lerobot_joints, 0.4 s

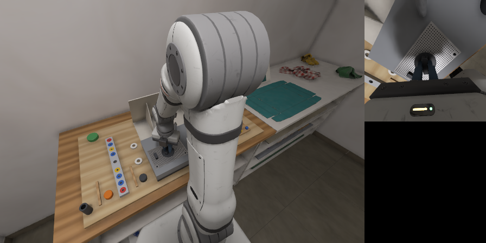R joints 5 5 138 -1 36 40, 389 -28 93, 1 -1 -100, -69 -72 -1, 13. Torso joints 504. Base. Camera -4 110 660, 64 -35 -69, -48 -88 0
{"j1.pos": 4.5, "j2.pos": 5.2, "j3.pos": 137.9, "j4.pos": -0.6, "j5.pos": 36.0, "j6.pos": 39.6, "grip.pos": 12, "t1.pos": 504.1, "forward.pos": 0.0, "left.pos": 0.0, "turn_left.pos": 0.0}

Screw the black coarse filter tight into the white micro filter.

{"j1.pos": 4.6, "j2.pos": 5.2, "j3.pos": 138.3, "j4.pos": 0.4, "j5.pos": 35.9, "j6.pos": 87.7, "grip.pos": 8, "t1.pos": 504.1, "forward.pos": 0.0, "left.pos": 0.0, "turn_left.pos": 0.0}
